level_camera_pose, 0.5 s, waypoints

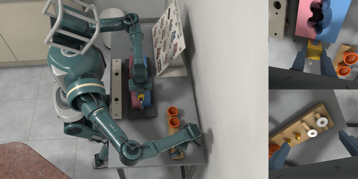R 141 1314 519, -29 95 10, -31 1 -95, 110. L -28 1205 754, 0 100 1, 100 0 7, 28. Base. Camera 1378, -4 84 55, 100 5 0
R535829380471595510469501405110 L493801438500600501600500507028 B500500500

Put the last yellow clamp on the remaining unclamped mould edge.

L493809438500600501600500507001
